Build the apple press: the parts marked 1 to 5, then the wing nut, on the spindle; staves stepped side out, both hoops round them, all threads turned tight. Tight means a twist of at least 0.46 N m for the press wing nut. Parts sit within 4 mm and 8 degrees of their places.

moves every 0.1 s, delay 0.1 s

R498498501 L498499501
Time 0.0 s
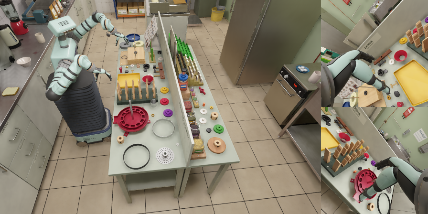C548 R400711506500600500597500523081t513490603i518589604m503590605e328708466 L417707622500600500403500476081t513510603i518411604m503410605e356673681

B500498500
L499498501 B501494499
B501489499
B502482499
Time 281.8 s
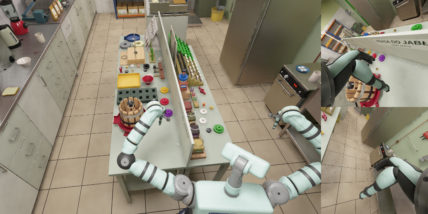C548 R675720423500600500551500586078t513494605i518584605m504584605e713705355 L505720424501600500474500403078t513506604i518415605m503416605e465715348

B504451556
B504447561
B504443565
B505439569
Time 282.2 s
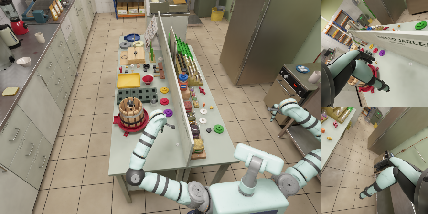C548 R674720437500600500537500593078t513494605i518584605m504584605e721705372 L506720412501600500489500401078t513506604i518415605m503416605e476715332

B506436572
B506433575
B506431578
B507430580
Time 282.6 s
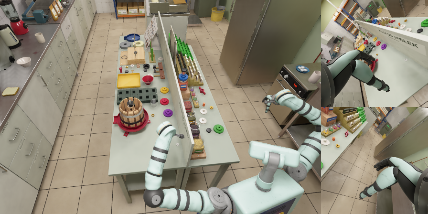C548 R670720455500600500516500599078t513494605i518584605m504584605e730705403 L512720394500600501511500401078t513506604i518415605m503416605e500715310

B507428581
B507428582
B507428582
B507428582
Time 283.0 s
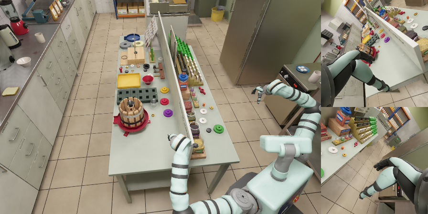C548 R659720478500600500488500599078t513494605i518584605m504584605e730705448 L524720375500600501538500408078t513506604i518415605m503416605e540715289

B507429580
B507431579
B506433577
B506435574
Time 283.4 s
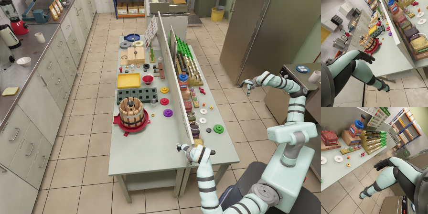C548 R647720492500600500467500594078t513494605i518584605m504584605e724705474 L537720363500600501557500418078t513506604i518415605m503416605e566715283

B506437570
B505441566
B504445562
B504449558
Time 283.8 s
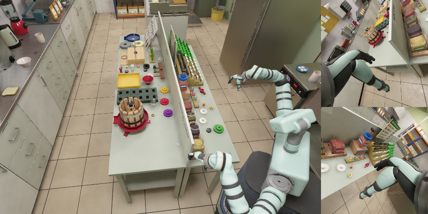C548 R630720505500600500445500583078t513494605i518584605m504584605e707705509 L554720353500600500575500434078t513506604i518415605m503416605e605715282

B503454553
B503459547
B502464541
B502469535
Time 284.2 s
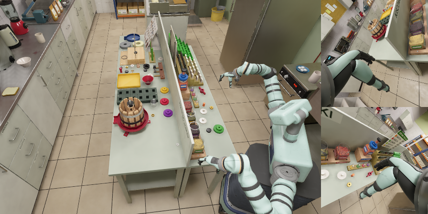C548 R618720510500600500434500575078t513494605i518584605m504584605e696705522 L565720349500600500584500445078t513506604i518415605m503416605e622715285

B501475528
B501481522
B500487515
B500493508
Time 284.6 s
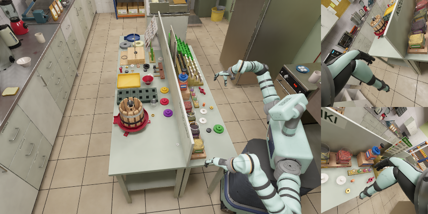C548 R610720513500600500427500568078t513494605i518584605m504584605e686705533 L572720347500600500589500454078t513506604i518415605m503416605e636715290

hold
hold
hold
hold
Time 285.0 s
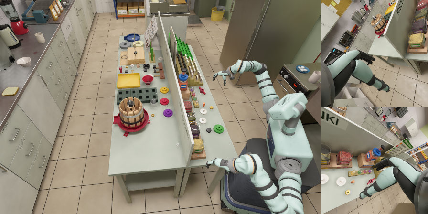C548 R609720512500600500426500567078t513494605i518584605m504584605e686705533 L573720346500600501589500455078t513506604i518415605m503416605e637715290

hold
R501506509500499500500t500502500i500498500m500498500
R500515517500497500500t500507500i500492500m500492500
R498523525500494500500t500512500i500488500m500488500
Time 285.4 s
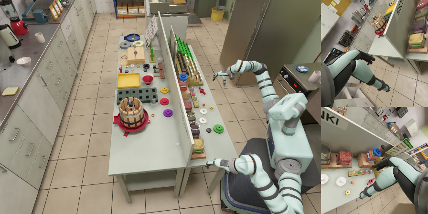C548 R609722515500600500425500567076t513495605i518583606m504583605e688707534 L573720346500600501589500454078t513506604i518415605m503416605e637715290

R498529531500493500500t500511500
R498532535500492500500t500504500i500498500m500499500
R497532536500490501500i500499500m500499500
R497532536500489501500t500501500i500499500m500499500
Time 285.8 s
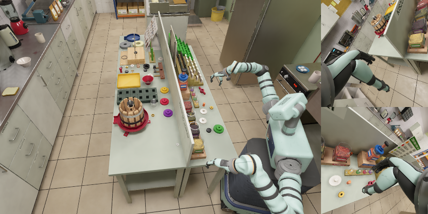C548 R607736529500600499418501557056t513505605i518573606m504574605e696713537 L573720346500600501589500454078t513506604i518415605m503416605e637715290

R497533535500489500500t500511500i500493500m500495500
R496533535501489500500t500500499i500499500m500498500
R496532535501489501500t500502500i500498500m500498500
R497533536500489501500t500497500i500502500m499501500
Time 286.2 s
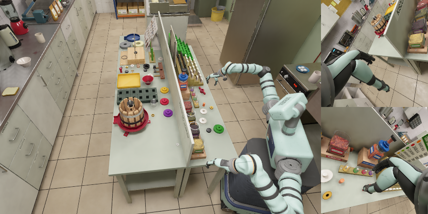C548 R605751544500600500410500543049t513509605i518570606m504571605e700716538 L573720346500600501589500454078t513506604i518415605m503416605e637715290

R497533535500488500500
R497533535500488500500t500499500
R497533535500489501500
R498533535501490501500
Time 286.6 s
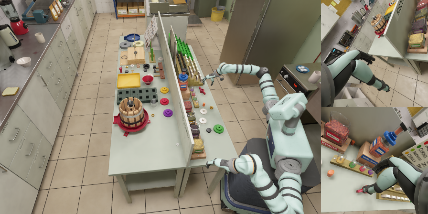C548 R603766560500600499403501526052t513507605i518571606m503572605e697720539 L573720347500600500589500454078t513506604i518415605m503416605e637715290

R499533534501491500500
R499533529500492500500
R499532523500493501500e478515501
R499525514501495501500
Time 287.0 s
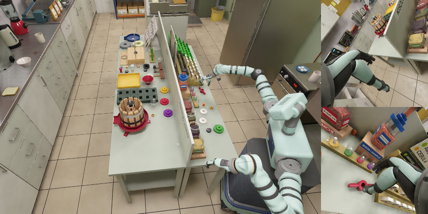C548 R602781574500600499401500513052t513507605i518571606m503572605e688726540 L573720347500600500589500454078t513506604i518415605m503416605e637715290

R500516506501497500500
R501508501
hold
hold
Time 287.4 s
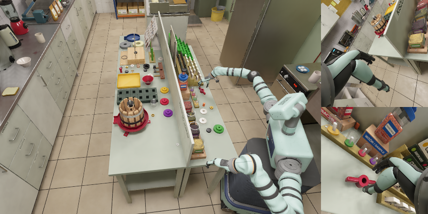C548 R601788577500600499400500509052t513507605i518571606m503572605e686728540 L573720347500600500589500454078t513506604i518415605m503416605e637715290

hold
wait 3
R501498498
hold
hold
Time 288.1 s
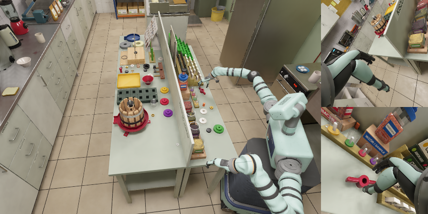C548 R601788577500600499400500509052t513507605i518571606m503572605e686728540 L573720347500600500589500454078t513506604i518415605m503416605e637715290

R500498499
hold
R501500499
R502507499
R502514499t500502500i500498500m500497500
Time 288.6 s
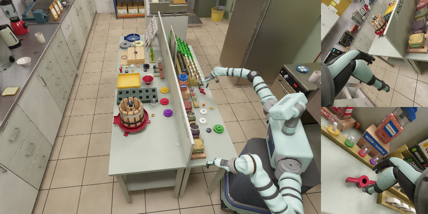C548 R601788577500600499400500509052t513507605i518571606m503572605e686728540 L573720347500600500589500454078t513506604i518415605m503416605e637715290

R501518499t500504500i500496500m500495500
R501519499
R501517499t500504500i500496500m500495500
R501513499t500504500i500495500m500495500
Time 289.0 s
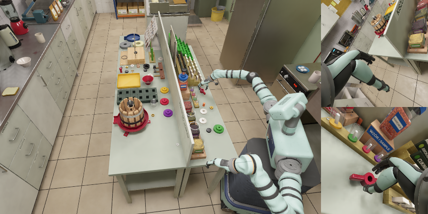C548 R601797577500600499400500509045t513510605i518568606m503567605e684732540 L573720347500600500589500454078t513506604i518415605m503416605e637715290

R501507499t500504500i500495500m500495500
Rt500504500i500494500m500495500
Rt500504500i500494500m500501500
Rt500505500i500494500
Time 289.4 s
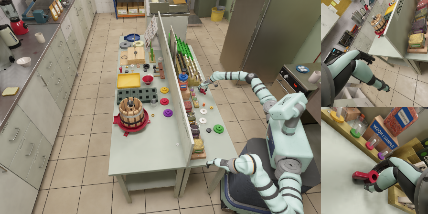C548 R602801577500600499400500509035t513514605i518562606m503562605e684733540 L573720347500600500589500454078t513506604i518415605m503416605e637715290

Rt500503499i500497499m500498499
Rt500512498i500492498m501494499
Rt501520495i500487496m501491498
Rt502522494i499486496m500492498
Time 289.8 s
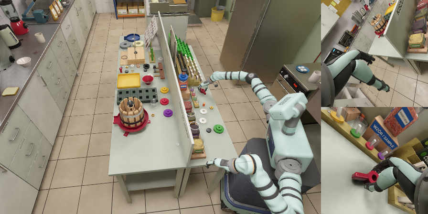C548 R602801577500600499400500509032t513516605i518560605m503561605e684733540 L573720347500600500589500454078t513506604i518415605m503416605e637715290

R501496499t502522494i499485496m500492498
R501486498500501501500
R502473497501502501500
R504461492501503502500
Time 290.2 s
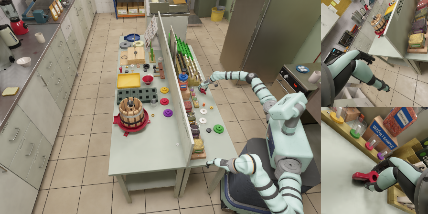C548 R601799577500600499401500510031t513517604i518560605m503561605e685732540 L573720347500600500589500454078t513506604i518415605m503416605e637715290

R505452486500505503500
R507449481500506503500
R508451477501506504500
R509453473501507504500
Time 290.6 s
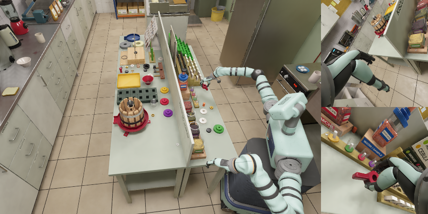C548 R604778571495600501402495518031t513517604i518559605m503561605e697721539 L573720347500600500589500454078t513506604i518415605m503416605e637715290

R510455471500507504500
R511455471501508504500
R511455470501508504500
R511455471501508504500
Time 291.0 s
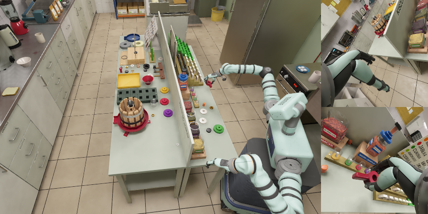C548 R608759559489599504405488529031t513517604i518559605m503561605e709716537 L573720347500600500589500454078t513506604i518415605m503416605e637715290

R511455472501508504500e512499497
R511454472501508504500
R511454473501508504500
R511454474502508504500
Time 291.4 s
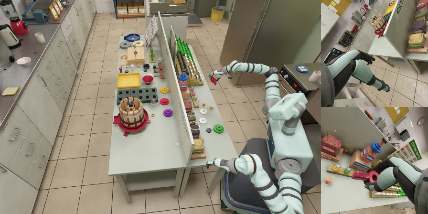C548 R612740547483598507410482541031t513517604i518559605m503561605e714715536 L573720347500600500589500454078t513506604i518415605m503416605e637715290

R511453473502508503500
R511453473502508503500
R511454473502508503500
R511454473502507503500
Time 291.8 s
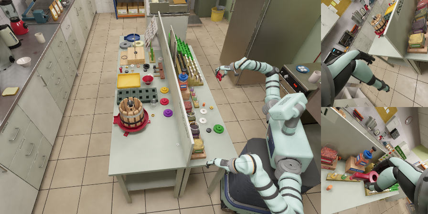C548 R617721536479597513418475551031t513517604i518559605m503560605e711714536 L573720347500600500589500454078t513506604i518415605m503416605e637715290

R511454472502507503500
R510454472502507503500
R510455472502506502500
R510456472502506502500
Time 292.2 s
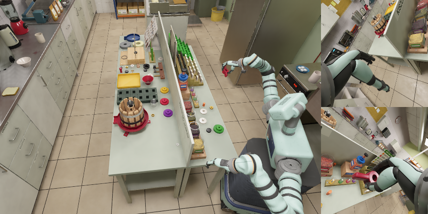C548 R622702525476595518425469559031t513516604i518559605m503560605e699710536 L573720347500600500589500455078t513506604i518415605m503416605e637715290

R509459473502505502500e471477490
R508467478502503501500e482477489
R507475484502502500500e490482491
R504486492501501500500e495489494
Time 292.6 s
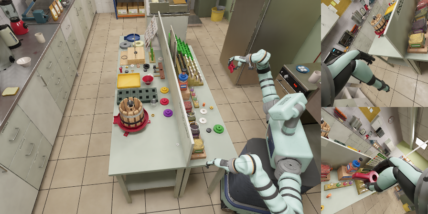C548 R625688516474594522430466563031t513516604i518559605m503560605e691703533 L573720346500600500589500454078t513506604i518415605m503416605e637715290

hold
hold
hold
hold
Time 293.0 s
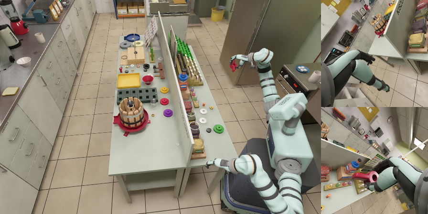C548 R625685514475594523430466563031t513516604i518559605m503560605e691700531 L573720347500600500589500454078t513506604i518415605m503416605e637715290

hold
R503498499
R503499499
hold
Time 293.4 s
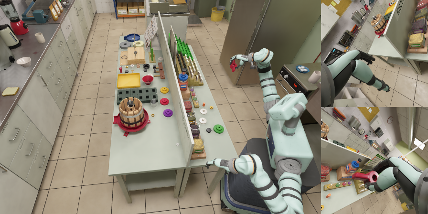C548 R626685514475594523430466563031t513516604i518559605m503560605e691700531 L573720346500600500589500454078t513506604i518415605m503416605e637715290

hold
hold
B500502498
B500507492
Rt503522494m500491497 B499515482
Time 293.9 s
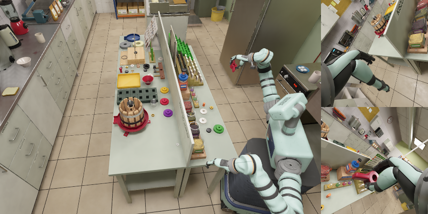C548 R626685515475594523431466564031t513516604i518559605m503560605e692700530 L572720347500600500589500454078t513506604i518415605m503416605e635715289

B499524473
B499532464
B499539456
B499545448
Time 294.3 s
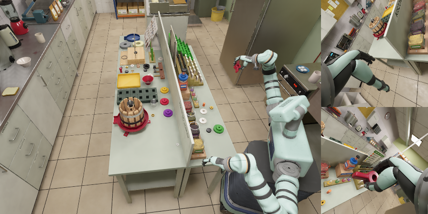C548 R635685511477594525437466570031t514516604i518559605m503560605e703700518 L566720349500600500584500446078t513506604i518415605m503416605e621715285

B499551441
B500556435
B500560429
B500564425
